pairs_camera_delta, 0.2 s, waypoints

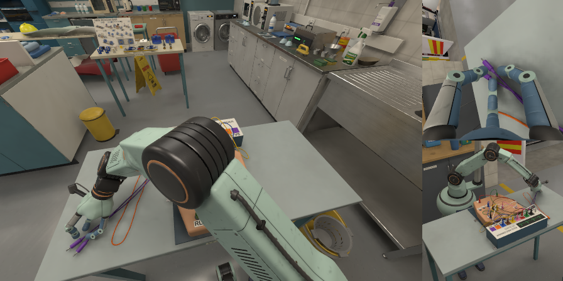R -403 291 499, -49 86 15, 49 13 86, 20, tips 0 -18 146, 15 9 146, -15 9 147. Base. Head -13 46. Camera 587, 0 -70 -72

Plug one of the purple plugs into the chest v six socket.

position x=-5 y=+12 z=+2 rotation rx=+0.1 ry=+0.0 rz=+0.2 grip=+1 thumb thumb_x=+0 thumb_y=+0 thumb_z=+0 index index_x=+0 index_y=+0 index_z=+0 middle middle_x=+0 middle_y=+0 middle_z=+0 | base forward=+0 left=+0 turn_left=+0.0 | head pan=+0.1 tilt=+0.0
